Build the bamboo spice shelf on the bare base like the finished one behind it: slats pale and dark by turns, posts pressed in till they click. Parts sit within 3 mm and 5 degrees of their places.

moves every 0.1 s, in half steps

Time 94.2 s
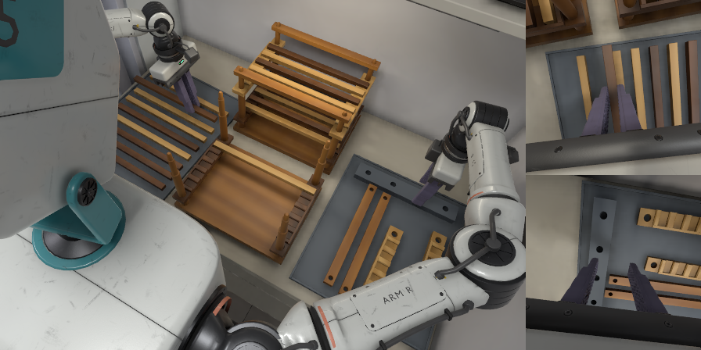C559 R599689355500600500452500412053e571610286 L455697422518598490449501414015e377618392

L489446413
L501448411
L515452412499500501500
L526454412499498501500
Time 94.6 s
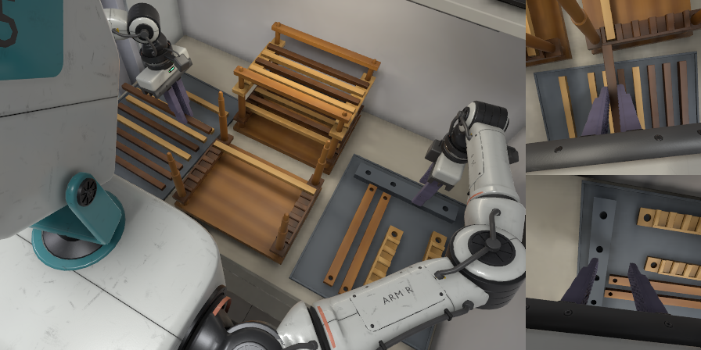C559 R599689355500600500452500412053e571610286 L454684401518598490450501414015e369613389

L541458414
L554462419e546476510
L565470426e560472510
L573476432
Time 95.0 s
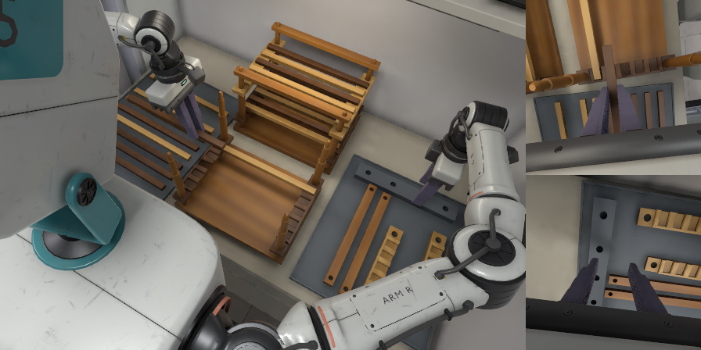C559 R599689355500600500452500412053e571610286 L466676383518598490450500413015e379608391

L581482438499498499500
L588486445
L590492451
L592498455
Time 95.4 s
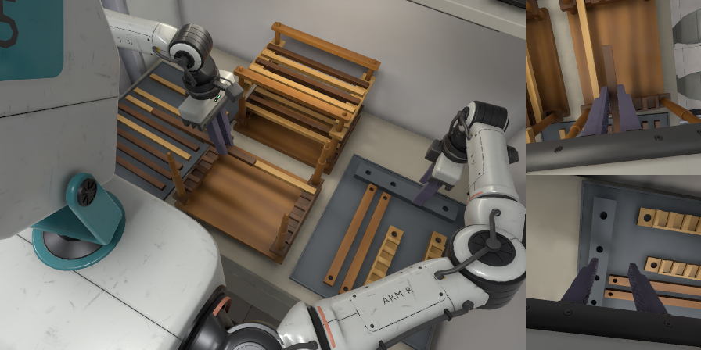C559 R599689355500600500452500412053e571610286 L482673372518598490451500413015e399605392

L594506458e600494483
L595512463500498500500
L593522465
L588532467
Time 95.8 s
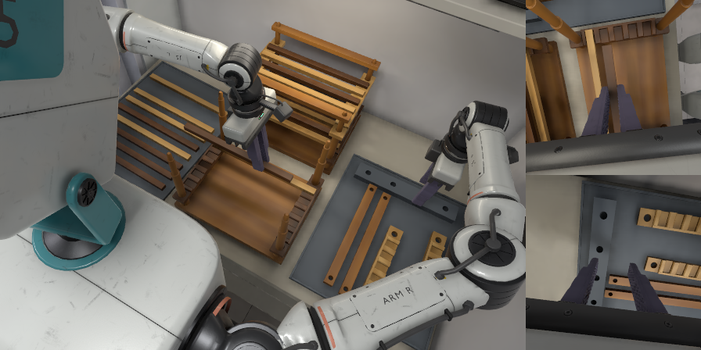C559 R599689355501600500452500412053e571610286 L503675363517598490452499412015e421605387

L575546470
L558554475
L533550483500498497500
L512536492
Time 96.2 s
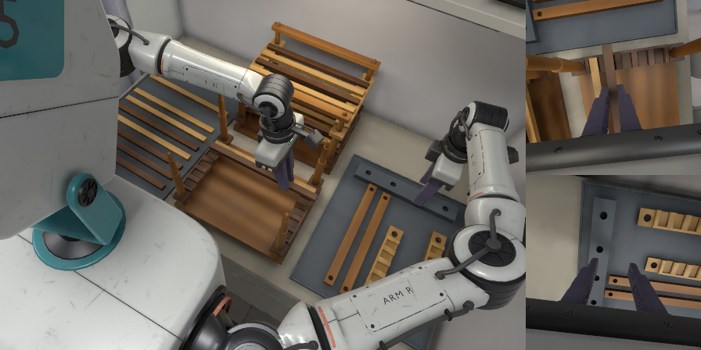C559 R599689355500600500452500412053e571610286 L518685356517598490452499412015e434611381

L501518499
hold
hold
hold
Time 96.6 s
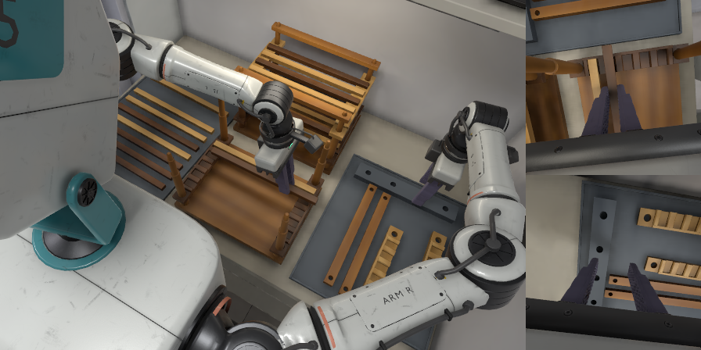C559 R599689355500600500452500412053e571610286 L518689356518598490453500412015e434613382

L483508508501500501500
L470514514503500503500
L477518513501500504500
L490520507501502504500
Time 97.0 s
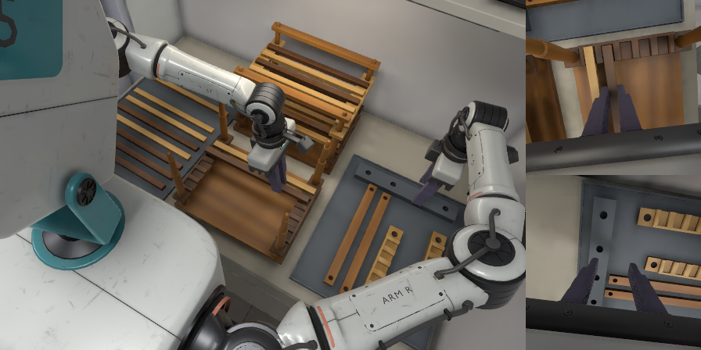C559 R599689355500600500452500412053e571610286 L514692358516598491453499412015e431613383

L500514500
L506506497
L506504497500500497500
L501506499497500494500
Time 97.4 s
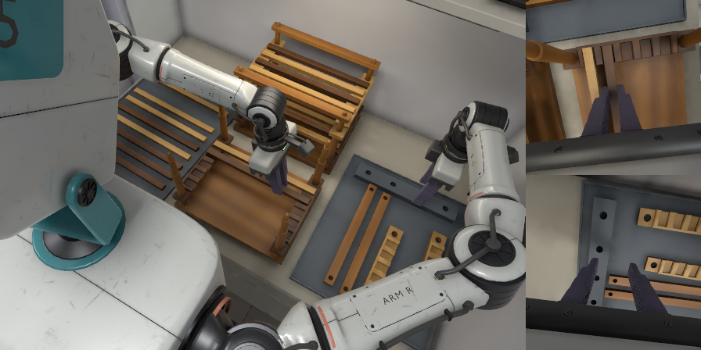C559 R599689355500600500452500412053e571610286 L515693357517598491452500412015e432614383

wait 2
L500502500
hold
L500502500500500500510
L500502500500500500509
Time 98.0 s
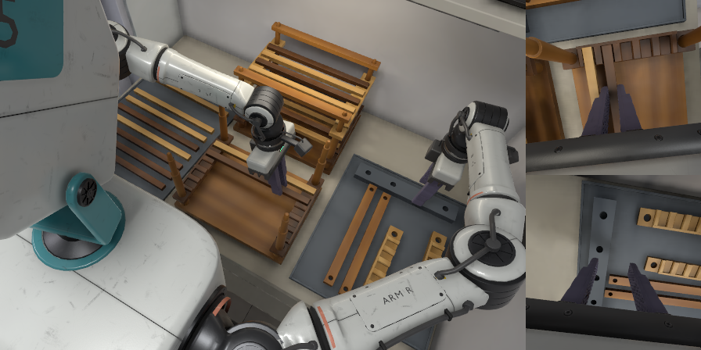C559 R599689355500600500452500412053e571610286 L515694357518598490452500412015e431615384

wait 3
L500500500
hold
hold
L497480500
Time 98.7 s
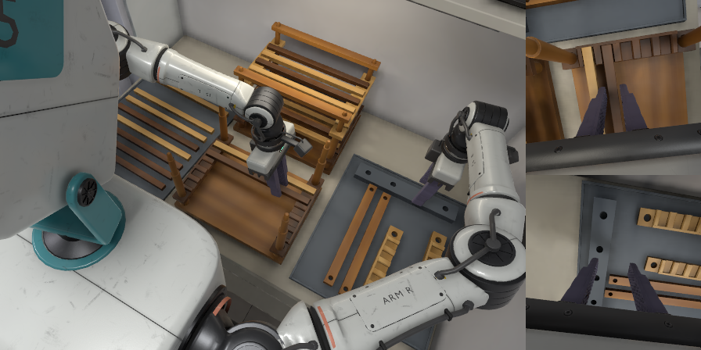C559 R599689355500600500452500412053e571610286 L514694357518598490452500412024e431615384

L489458502
L457454506
L427462512
L408470518
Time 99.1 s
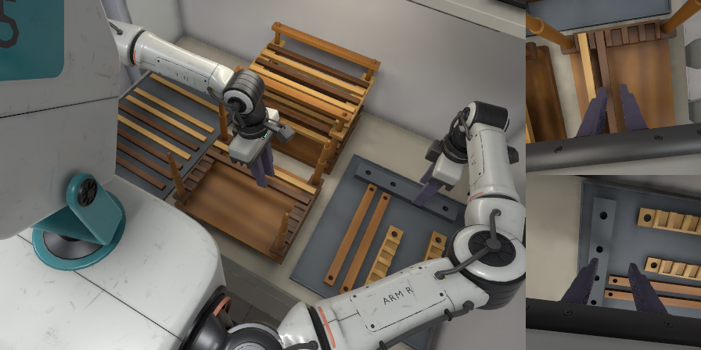C559 R599689355500600500452500412053e571610286 L503685359519598490452500412024e422610387

L403474520e411472524
L402480526e408478518
L405484532500502503500
L408490545
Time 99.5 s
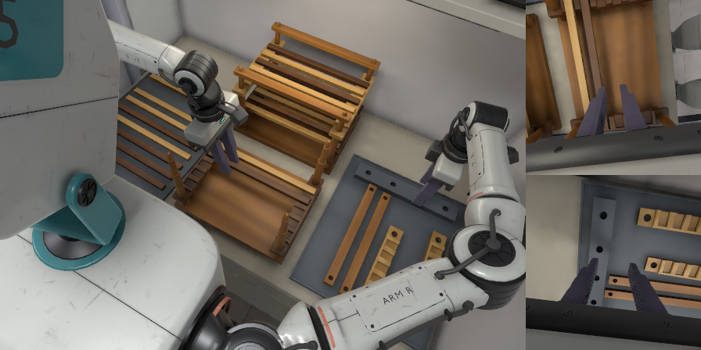C559 R599689355500600500452500412053e571610286 L485681364519598490452501412024e400606392

L416496556
L427504568499502501500
L438510577
L453516588
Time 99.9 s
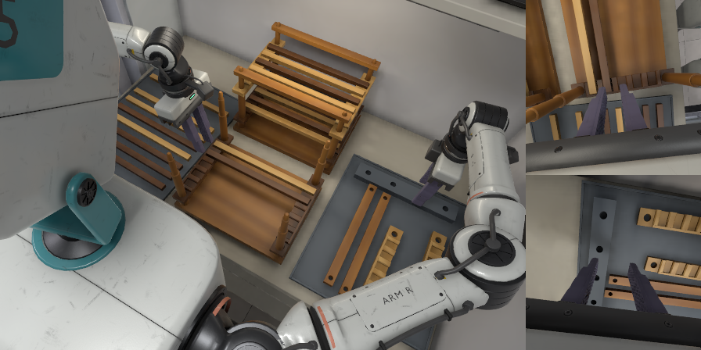C559 R599689355500600500452500412053e571610286 L467681381519598489451500413024e381609392

L465520593501502501500
L474524596
L482526597e501510501
L488528597
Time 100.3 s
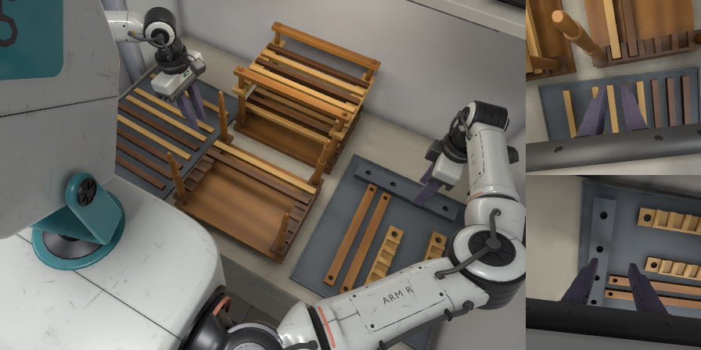C559 R599689355500600500452500412053e571610286 L462686403518598489450500414024e377612391

L493532595501502501500
L498534596
L500534596501502499500
L504532588
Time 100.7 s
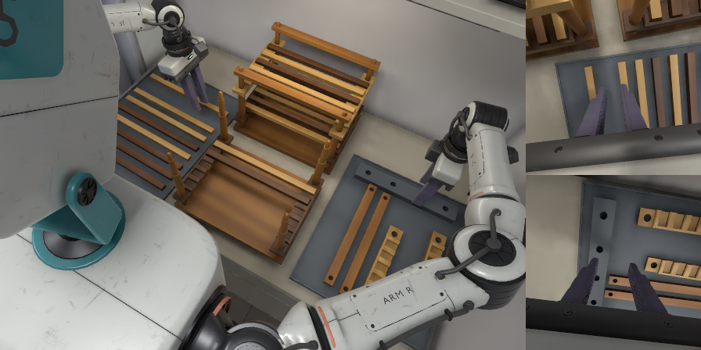C559 R599689355500600500452500412053e571610286 L461694424518598488448499414024e384617393

L506532578
L505526557503500500500
L504520534
L503508516
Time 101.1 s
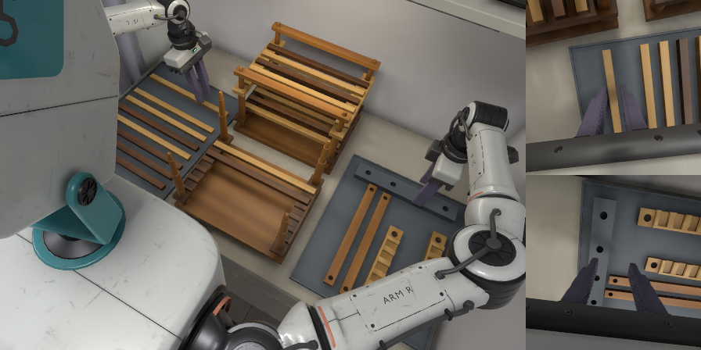C559 R599689355500600500452500412053e571610286 L461699434518598489448499414024e393622393

hold
L501500501
hold
L500502500
L501514501
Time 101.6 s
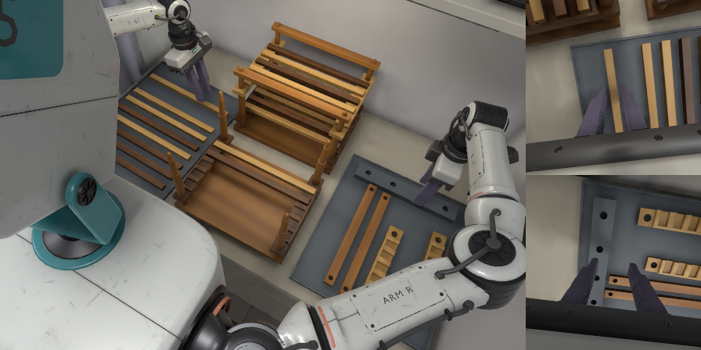C559 R599689355500600500452500412053e571610286 L462699435518598489448500414024e393622393

L501528501
L503530500
L501526501
L500522500
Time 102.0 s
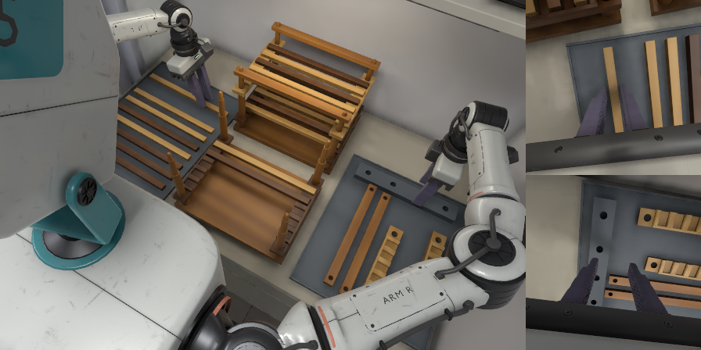C559 R599689355500600500452500412053e571610286 L462705435518598489448500414024e395625393

L500520500
hold
L500504500
hold
L500500500500500500476
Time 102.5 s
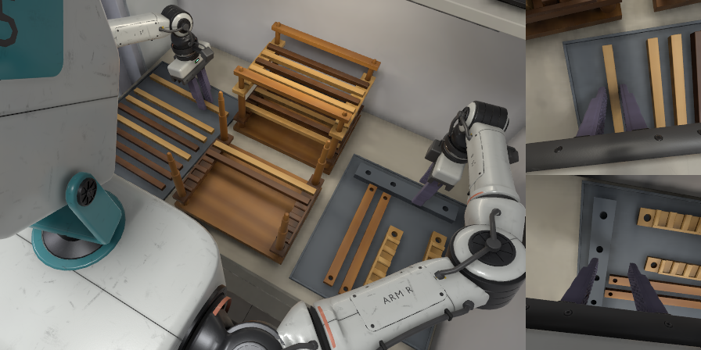C559 R599689355500600500452500412053e571610286 L462708435518598489448500414024e395626393

hold
hold
hold
hold
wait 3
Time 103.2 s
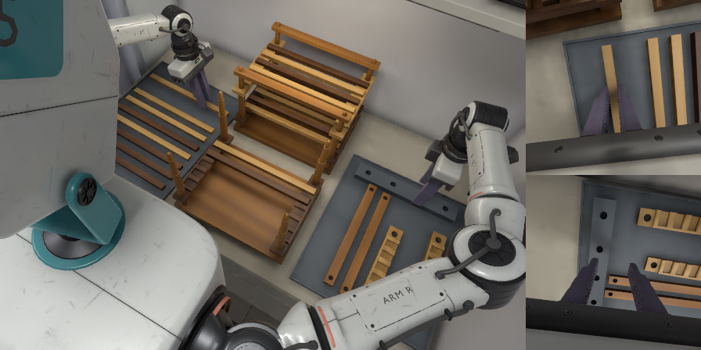C559 R599689355500600500452500412053e571610286 L462708435518598489448500414015e395626393

L500482500
L500462497
L493450490
L483444481
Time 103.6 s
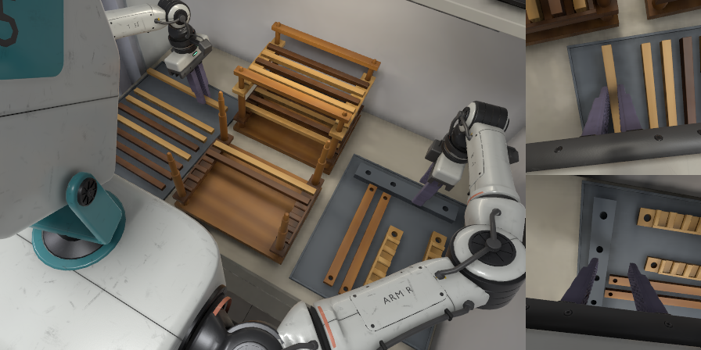C559 R599689355500600500452500412053e571610286 L461700434518598490448500414015e392623393

L471442459
L462442437e421458490
L465446422
L474450414499498501500
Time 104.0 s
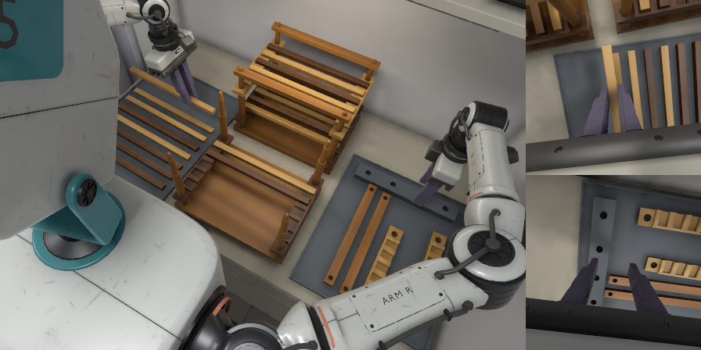C559 R599689355500600500452500412053e571610286 L454689422518598490449501414015e377615392

L488454409
L502458407
L516462407
L530466408497500500500
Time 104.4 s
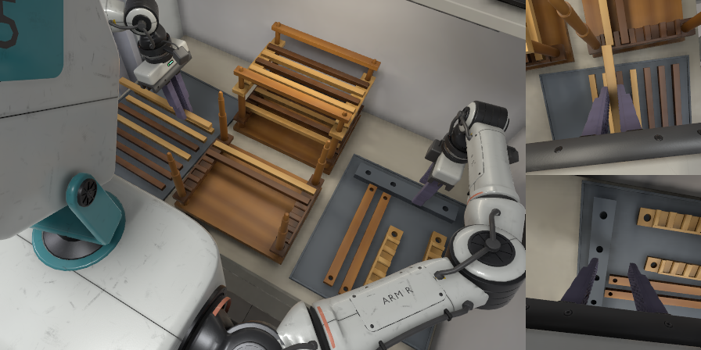C559 R599689355500600500452500412053e571610286 L455678399518598491449501414015e370610389

L546470413497498500500
L555474418e548472508
L565478423
L571484426
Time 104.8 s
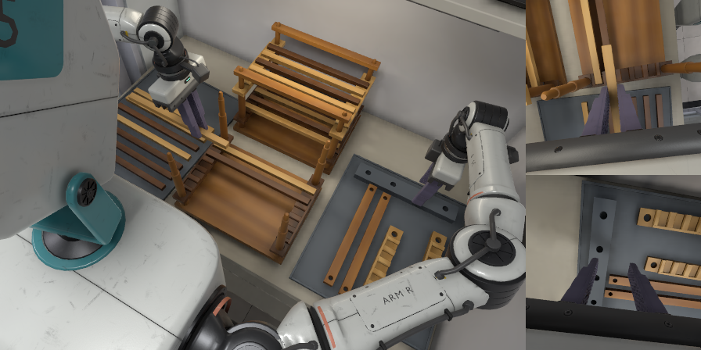C559 R599689355500600500452500412053e571610286 L468673381517598490450500413015e379605391

L576490432
L580492436500498500500
L583498439
L585504442
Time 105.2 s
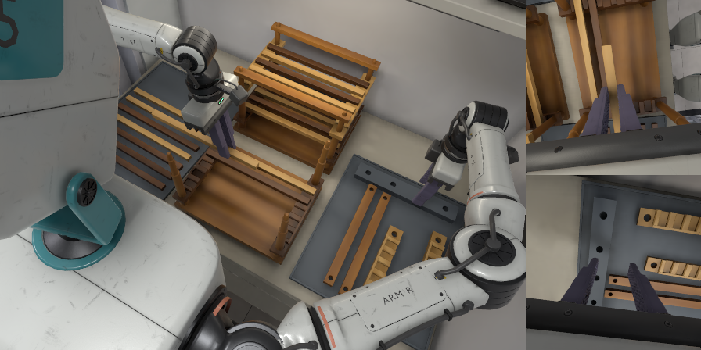C559 R599689355500600500452500412053e571610286 L483672369517598490451500413015e399602391

L585512445500498497500e591496485
L586516447e589498479
L585526451e592508474
L579538453
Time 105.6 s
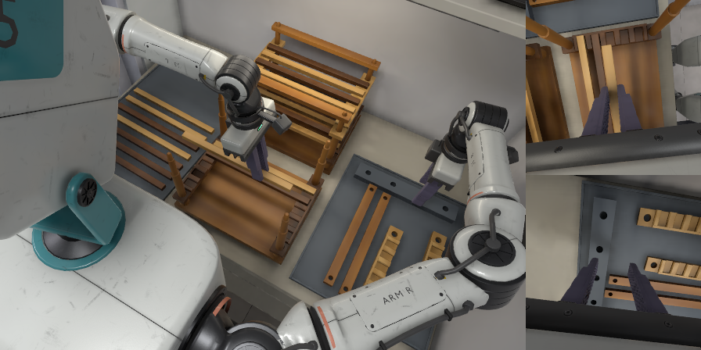C559 R599689355501600500452500412053e571610286 L502676357517598490452500412015e420602387

L567550458
L550556466
L528548477
L509536489
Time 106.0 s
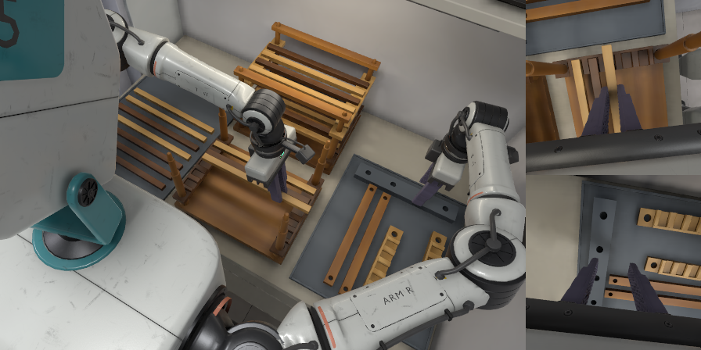C559 R599689355500600500452500412053e571610286 L514688349518598490452500412015e432608382

L502518496
hold
hold
L487508509500500503500
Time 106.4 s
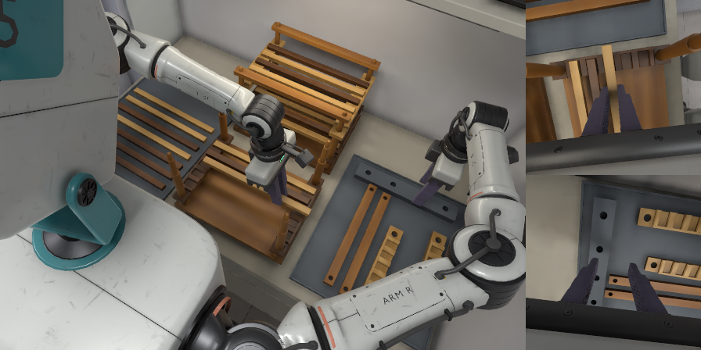C559 R599689355500600500452500412053e571610286 L514689349518598490452500412015e433610382

L474514516501500504500
L478518512
L491518505503500503500
L503512500
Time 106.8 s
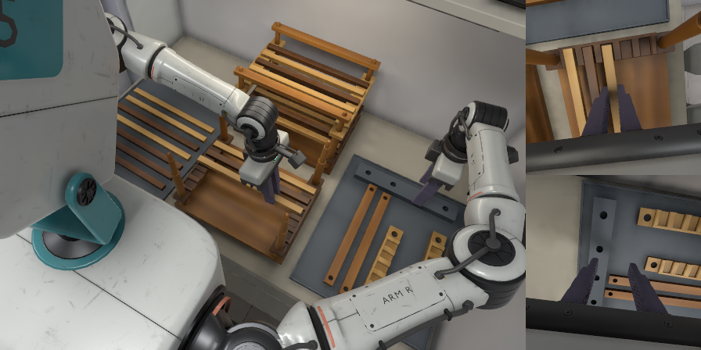C559 R599689355500600500452500412053e571610286 L510693351516598492452500412015e431611383

L507506496
L504506496497500497500
L501506499497500494500
L500504500497500497500
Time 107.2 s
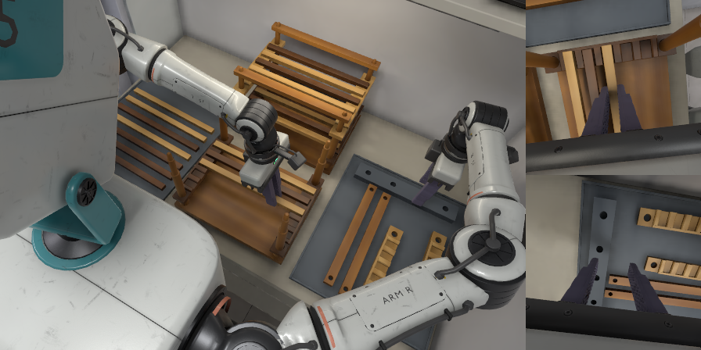C559 R599689355500600500452500412053e571610286 L511694350518598490452500412015e431612383

hold
L500502500
hold
L500502500500500500510
L500502500500500500509
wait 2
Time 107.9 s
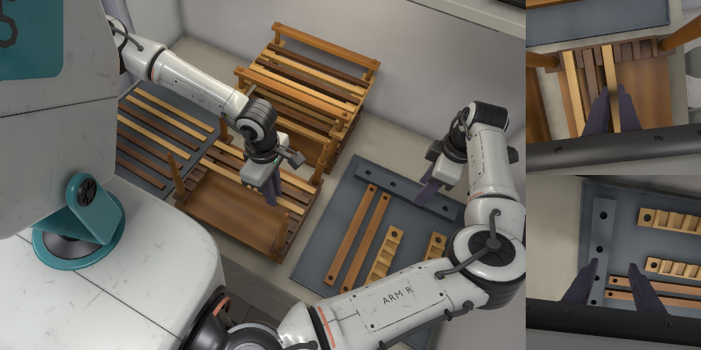C559 R599689355500600500452500412053e571610286 L511694350518598490452500412015e430612384

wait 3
L500500500
hold
hold
L497480503
L488460508
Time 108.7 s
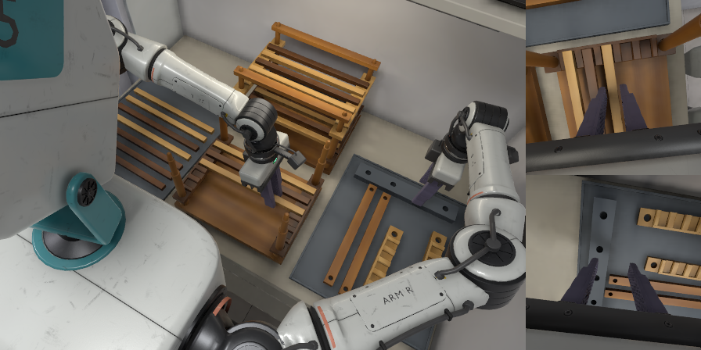C559 R599689355500600500452500412053e571610286 L511694350518598490452500412024e430612384

L462452523
L436456536
L420462545500502500500
L414470545e407480525
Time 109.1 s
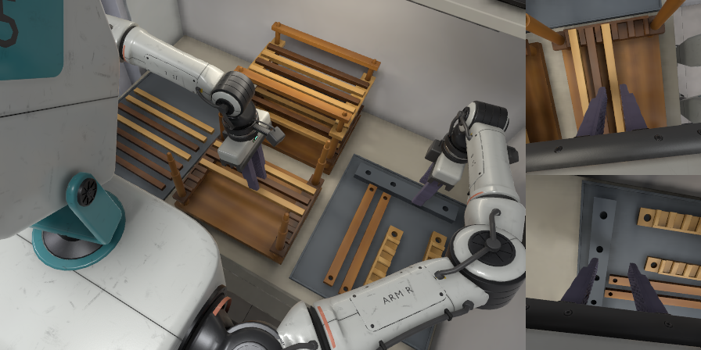C559 R599689355500600500452500412053e571610286 L498683358519598490452500412024e416606389

L413478546e406482518
L411486548
L412492552500502503500
L415500558
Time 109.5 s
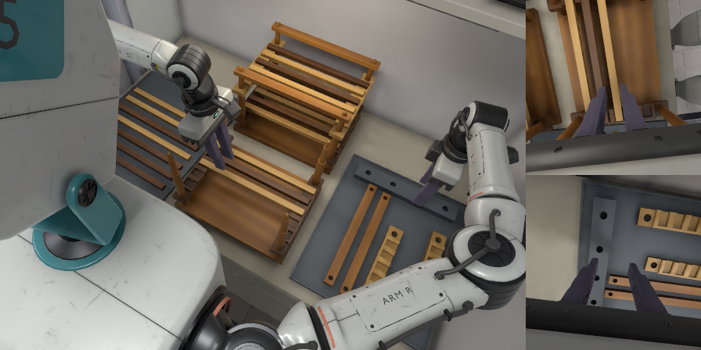C559 R599689355500600500452500412053e571610286 L479679368519598490451500413024e394605392

L421508565
L428514573500502500500
L438518580
L447520585e452514492
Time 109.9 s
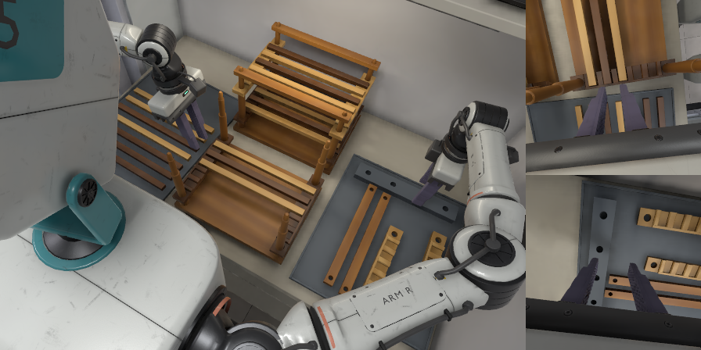C559 R599689355500600500452500412053e571610286 L463682384519598490450500413024e376609391

L456522588e473510494
L461526591501502501500
L467530592
L471534590
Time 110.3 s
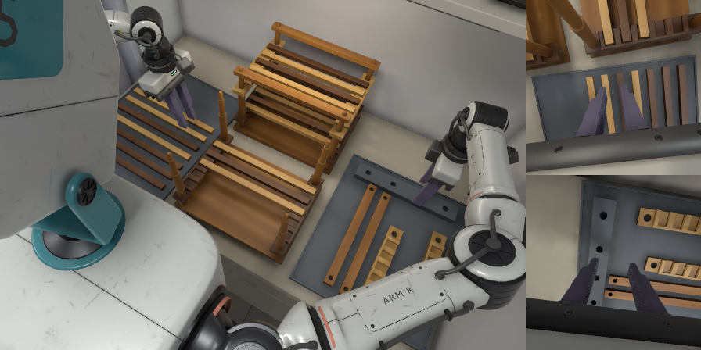C559 R599689355500600500452500412053e571610286 L454688404518598489449500414024e370612390

L477542582
L484548566
L492544542
L496532520
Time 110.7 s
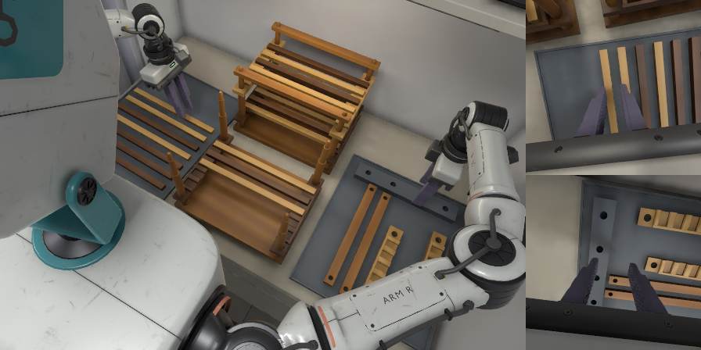C559 R599689355500600500452500412053e571610286 L450697418518598489449500414024e373618391

L498516507
hold
hold
L501500499
hold
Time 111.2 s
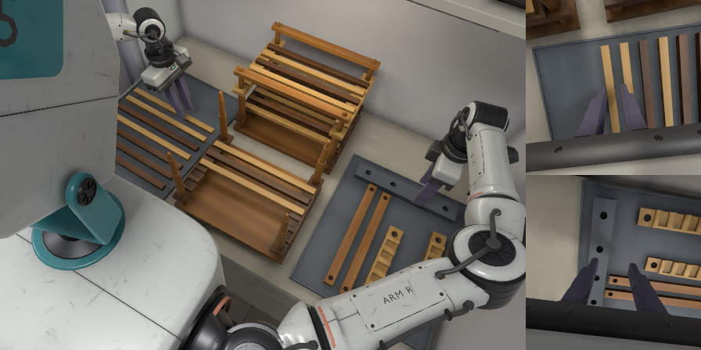C559 R599689355500600500452500412053e571610286 L450699419518598490449500414024e373618391

hold
B496500500
B486500500
B471500500
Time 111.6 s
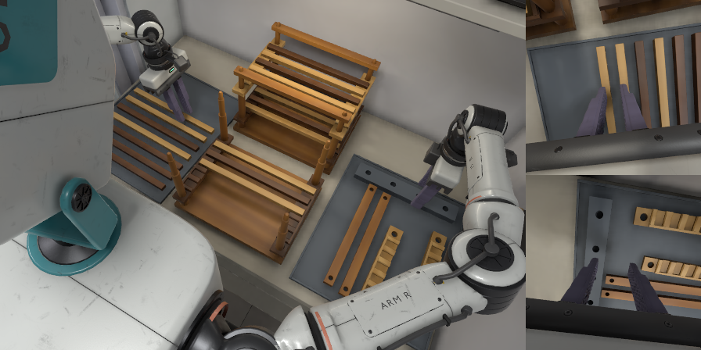C559 R598690351500600499452499412053e570610284 L448700416518598489449500414024e372618389

B457500500
B447500499
B443500499
B444500499
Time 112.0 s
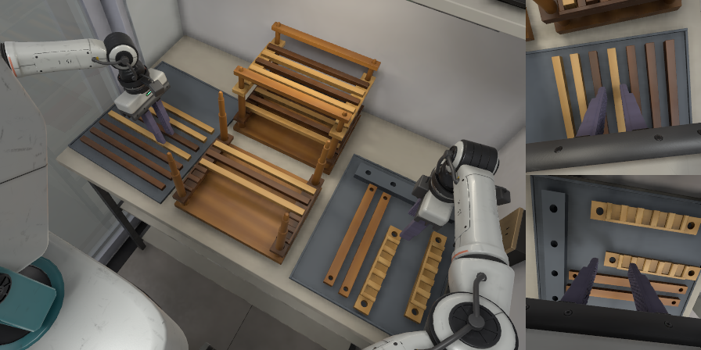C559 R586689330500600500452500413053e560610264 L437699395518598490449500414024e362618370

B450500500
B459500500
B472500500
B488500499
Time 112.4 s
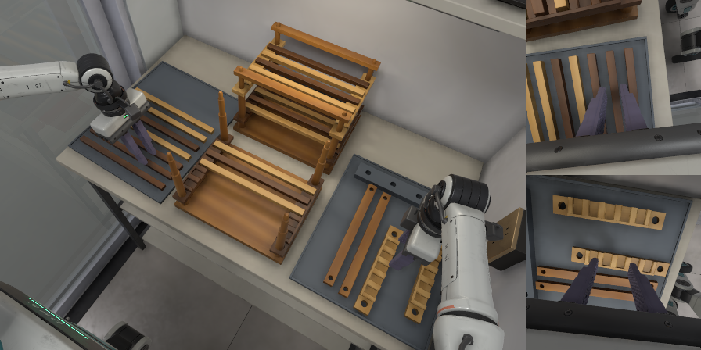C559 R579689316501600500451500413053e551610248 L429699380518598490449501414024e353618353

hold
hold
hold
hold
